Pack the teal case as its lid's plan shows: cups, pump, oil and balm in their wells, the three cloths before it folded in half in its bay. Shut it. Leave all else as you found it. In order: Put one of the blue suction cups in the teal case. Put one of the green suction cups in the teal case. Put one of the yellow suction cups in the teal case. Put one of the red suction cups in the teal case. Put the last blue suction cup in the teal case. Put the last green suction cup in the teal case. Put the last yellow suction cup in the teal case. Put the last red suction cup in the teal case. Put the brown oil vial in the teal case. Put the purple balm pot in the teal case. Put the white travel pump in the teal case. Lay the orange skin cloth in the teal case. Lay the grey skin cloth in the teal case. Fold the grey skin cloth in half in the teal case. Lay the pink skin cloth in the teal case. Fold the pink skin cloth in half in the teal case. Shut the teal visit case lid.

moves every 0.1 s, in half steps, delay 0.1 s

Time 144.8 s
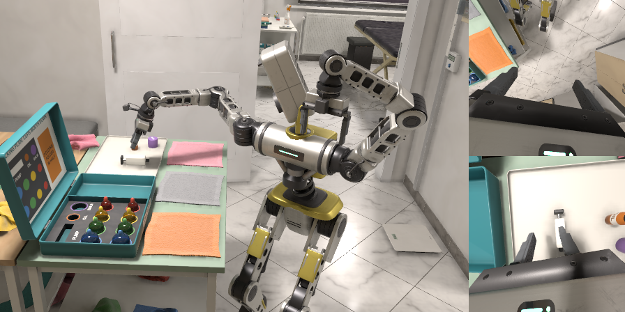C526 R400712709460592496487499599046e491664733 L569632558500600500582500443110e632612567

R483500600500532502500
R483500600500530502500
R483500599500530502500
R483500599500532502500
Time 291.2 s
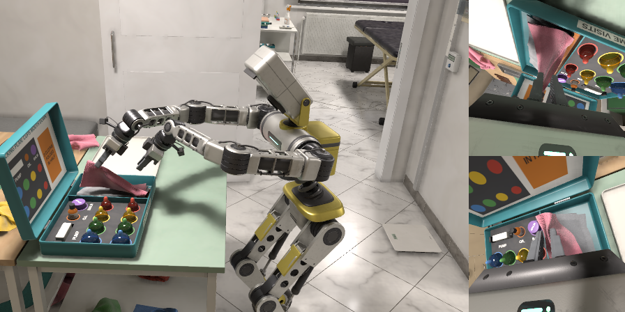C526 R385701631440578484500520598014e468667690 L422700631439578513501517401015e509661575

hold
hold
hold
hold
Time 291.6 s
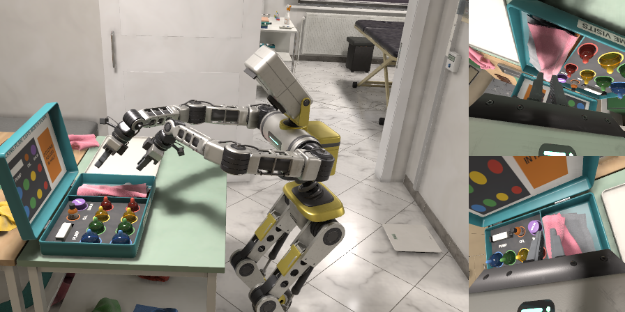C526 R384701631440578484500520598014e468667690 L422700631439578513501517401015e509661575

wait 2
R499518504494500498540 L501512503502500501535
R496538505491498497500 L504526506504500499500
R495554507487498493500 L504536506506500500500
R495556507484498492500 L505538504508500501500
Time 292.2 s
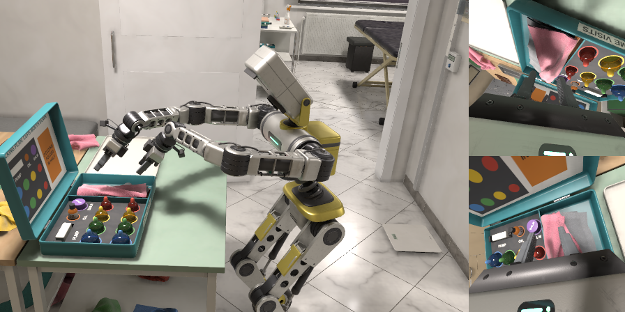C526 R384706632441578480499524597054e467671694 L423704632439578515501519402050e509663574

R497552508486498493500 L507536505508500501500
R497544508489498494500 L506530506506500500500
R499526502492498497500 L503516503
L500506500
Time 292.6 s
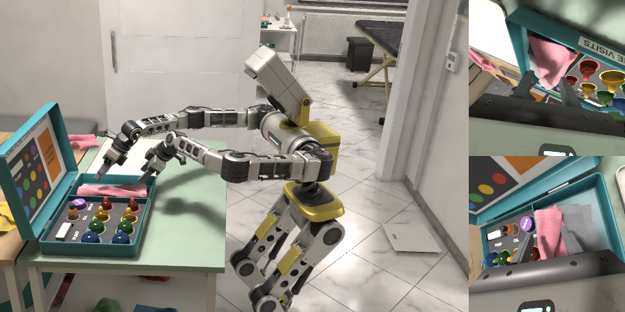C526 R383717633446579472499533594054e467677697 L424711633438576519501524403050e509667572

hold
hold
hold
R501516492504500499514 L500506500
R501532485507500498500 L500514500
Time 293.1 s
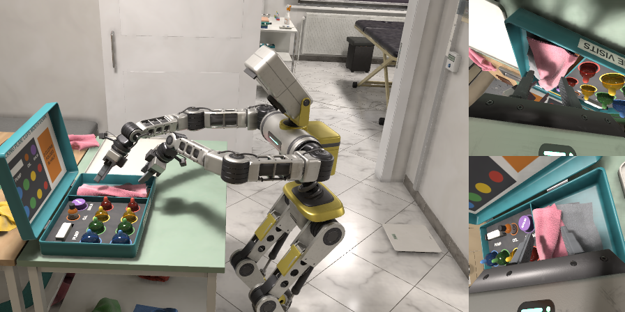C526 R383717633445579471499534594054e467677696 L424712633438576519501524403050e509667572

R501538485 L500518500
R500530494502500501500 L500514500
R499522496 L502512501
R499518496 L500510500
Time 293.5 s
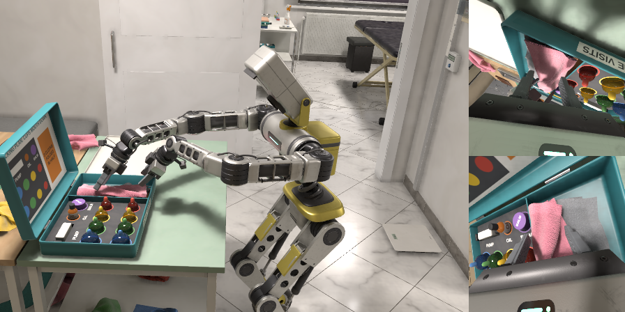C526 R383724631446580474499531595068e468680692 L424715633438576519501524403050e509669572

hold
R499502502500500500497 L500502500
R500500500500500500504
R500500500500500500504
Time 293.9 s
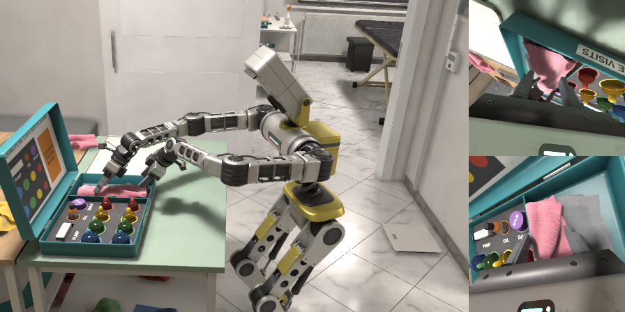C526 R383726630446580474499531595062e468681692 L424716633438576519501524403050e509669572

R500500500500500500506
hold
R500500500500500500493
hold
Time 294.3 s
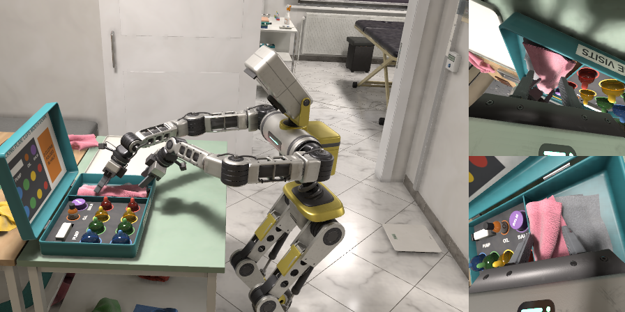C526 R383726630446580474499531595058e468681692 L424716633438576519501524403050e509669572

R500500500500500500497
hold
R500500500500500500493
hold
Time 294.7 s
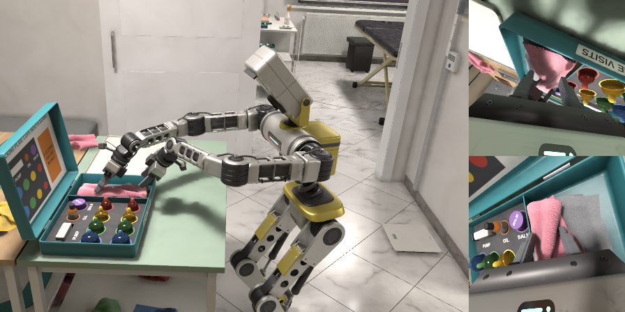C526 R383726630446580474499531595048e468681692 L424716633438576519501524403050e509669572

R500500500500500500497
hold
R500500500500500500493
hold
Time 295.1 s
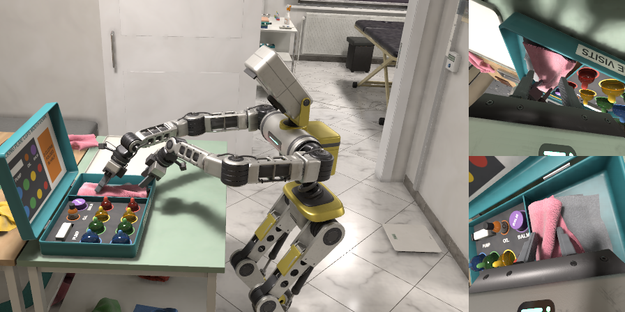C526 R383726630446580474499531595031e468681692 L424716633438576519501524403050e509669572

hold
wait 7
R500492500500500500508
R499484497500500500528
R499478496
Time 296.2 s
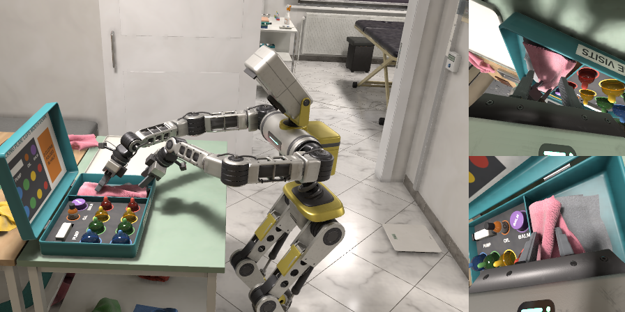C526 R383725630446580474499531595049e468681692 L424716633438576519501524403050e509669572

R502480494503500499517
R503486492513500500500
R504492489523500502500
R503496492519500500500
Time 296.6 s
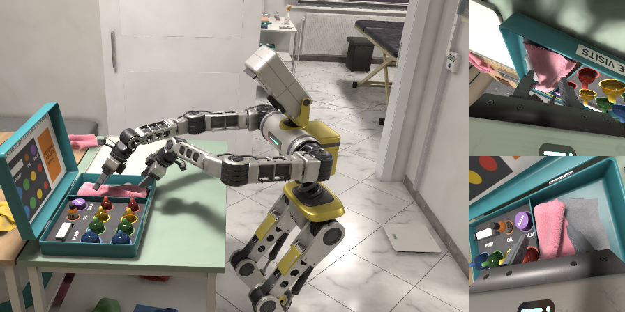C526 R384721628446582481499522597076e469677686 L424716633438576519501524403050e509669572

R501500498
R499510502
R500520500
R500522500
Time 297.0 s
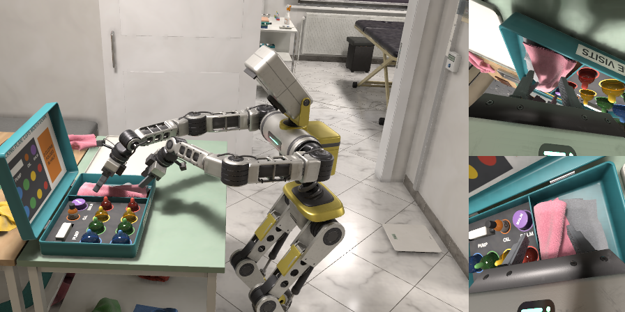C526 R384723628446583484499519598076e469677683 L424716633438576519501524403050e509669572

R500518500
R500510500
hold
hold
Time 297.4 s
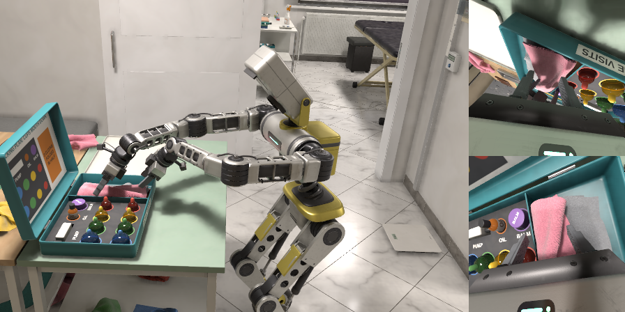C526 R384726628446582484499519598076e469679683 L424716633438576519501524403050e509669572

R500500500
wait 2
R500502500505500504494
R501502503510500508500
R501500504511500506493
R499498510
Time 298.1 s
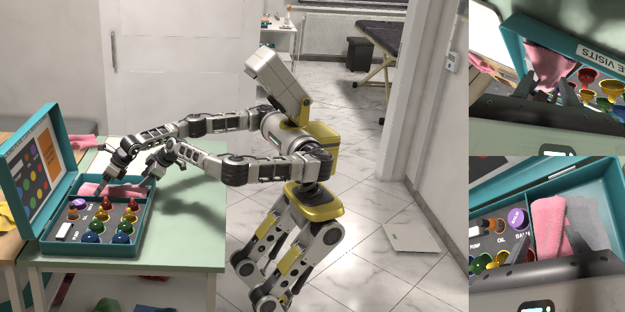C526 R384726628443581487499514599063e469678683 L424716633438576519501524403050e509669572

R501500509502500501493
R499500508
R500502500500500500493
R499504496
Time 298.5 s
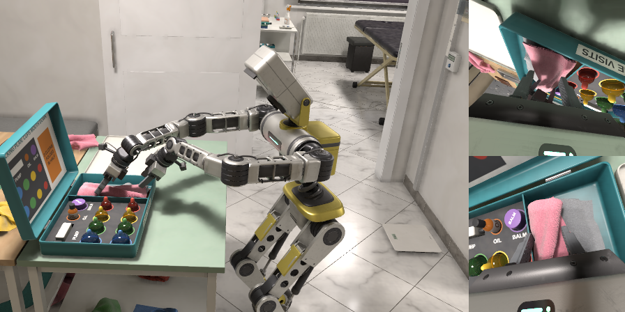C526 R384726630443581489499512599049e469678684 L424716633438576519501524403050e509669572

R500504494498500499493
R500502494
R502500494496500501493
R502502494496500501500
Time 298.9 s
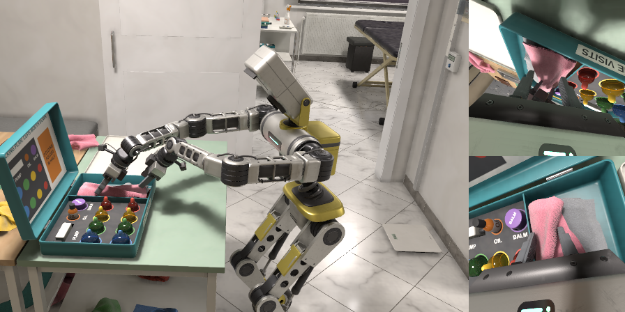C526 R384726629443581488499514599035e469679684 L424716633438576519501524403050e509669572

R498502499498500499493
R499500497
R500498500500500500496
hold
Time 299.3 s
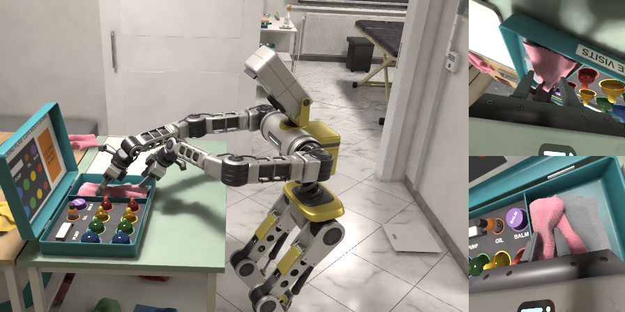C526 R384727628443581487499515599028e469679683 L424716633438576519501524403050e509669572

hold
hold
R499500496500500500493
R501500492500502500500
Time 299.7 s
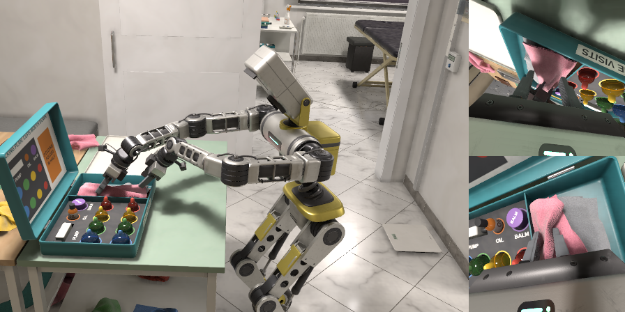C526 R384726628443581487499515599018e469679683 L424716633438576519501524403050e509669572

R501500492500502500493
R499500496
R499500496499500502496
hold
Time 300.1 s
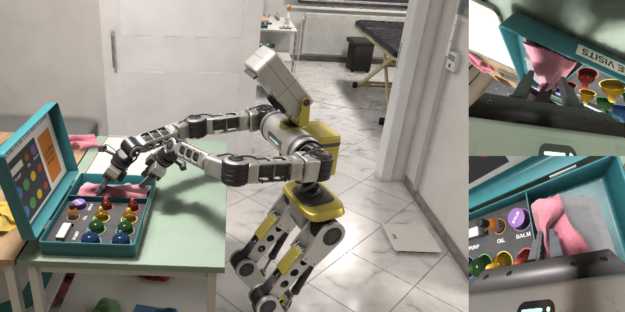C526 R384726627443581487500515599011e470679681 L424716633438576519501524403050e509669572

R500500500500500500497
R499498502
R501488504
R501476509
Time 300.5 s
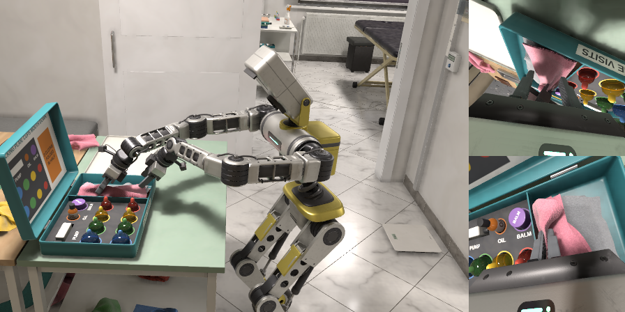C526 R384726627442581487500516599005e470679681 L424716633438576519501524403050e509669572

R501464515
R501458520500500500504
R503456522
R503460522
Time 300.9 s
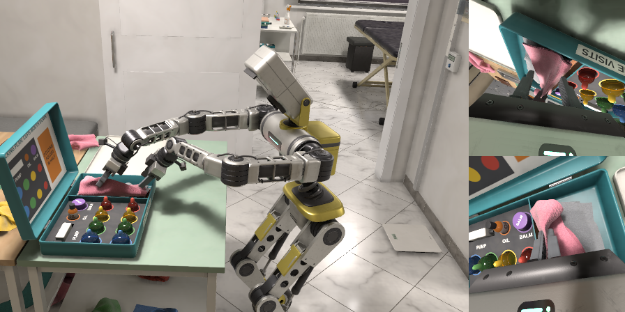C526 R384719630442581487500516599006e468675687 L424716633438576519501524403050e509669572

R501468520
R501476515
R502488507
hold
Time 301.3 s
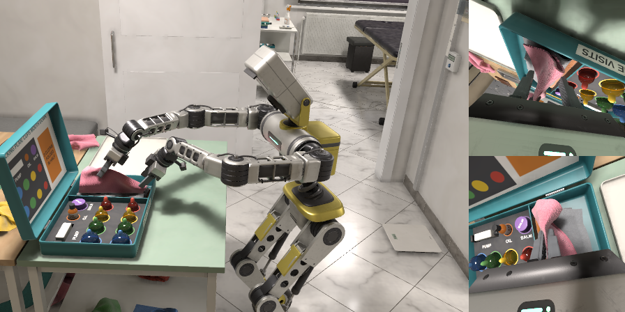C526 R385712634442581487500516599006e467672692 L424716633438576519501524403050e509669572

R500498500
hold
hold
hold
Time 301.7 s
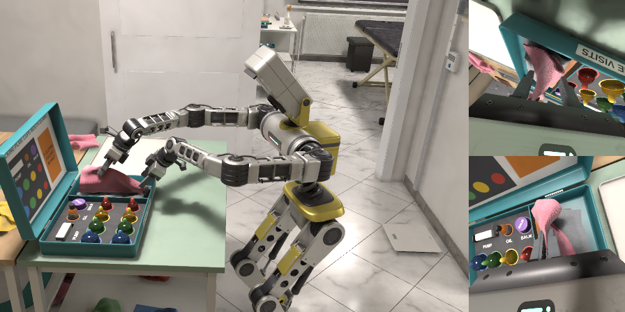C526 R385711634442581487500516599006e467672692 L424716633438576519501524403050e509669572

hold
L485502495508500501500
L470506489515500499500
L467518486520500499500
L473526492517500500500
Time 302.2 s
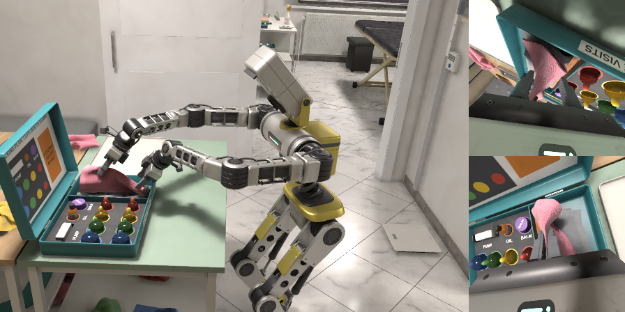C526 R385711634442581487500516599006e467672692 L420717631439575524501531405050e509671572

L482528496510500501500
L490522503504500501500
L497512503
L499504502
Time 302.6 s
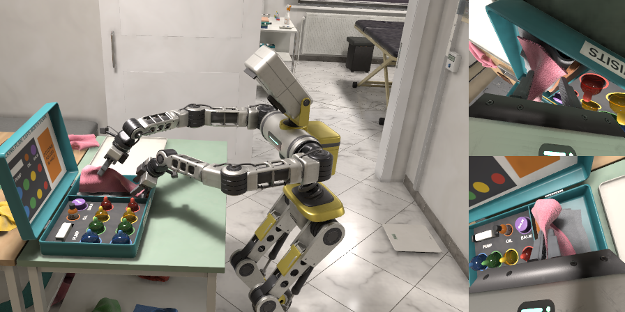C526 R385711634442581487500516599006e467672692 L416722631438573529501538407050e508677572

hold
L502500501500500500493
hold
hold
L498500499500500500493
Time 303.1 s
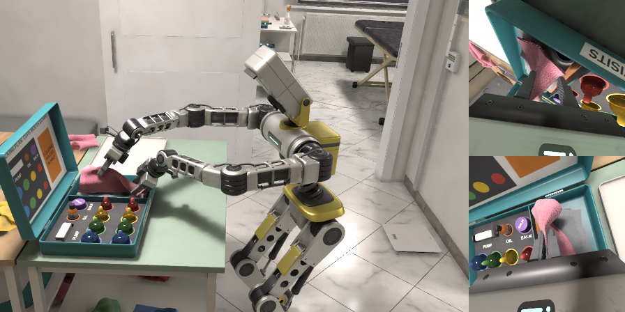C526 R385711634442581487500516599006e467672692 L416723631438573529501538407043e508677572

hold
hold
hold
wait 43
L500500500500500500493
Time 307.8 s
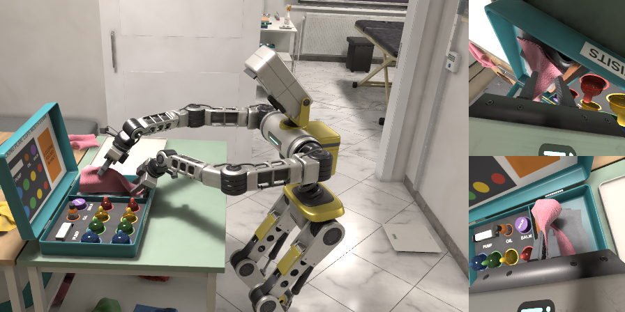C526 R385711634442581487500516599006e467672692 L416723631438573529501538407036e508677573

hold
L500500500500500500493
hold
hold
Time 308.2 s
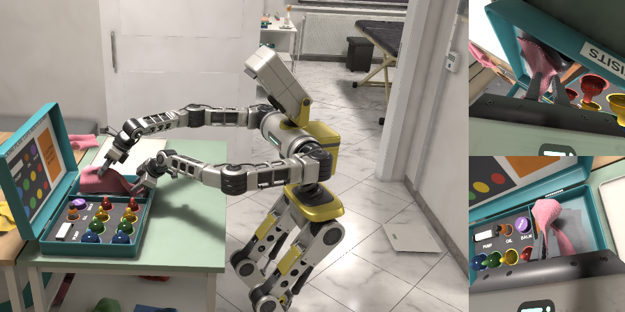C526 R385711634442581487500516599006e467672692 L416723631438573529501538407022e508677573

hold
L500500500500500500493
hold
L500500500500500500495
hold
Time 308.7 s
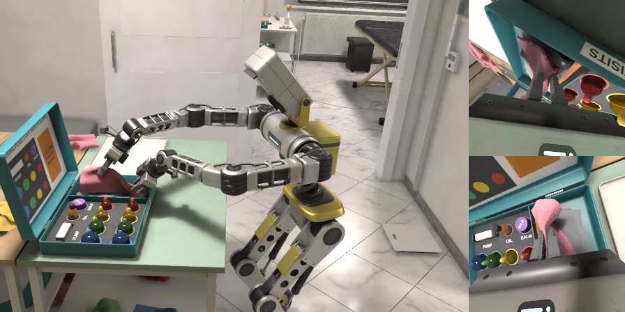C526 R385711634442581487500516599006e467672692 L416723631438573529501538407011e508677573

L500500500500500500497
hold
L500500500500500500497
hold
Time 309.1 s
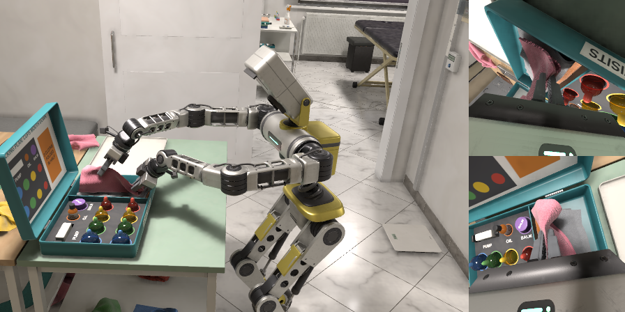C526 R385711634442581487500516599006e467672692 L416723631438573529501538407005e508677573

hold
hold
hold
L500500500500500500504
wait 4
R496494501501498498500 L501480503498500499500
R494488500499498497500 L502458505496498501500
R495478502499498497500 L503442510494498500500
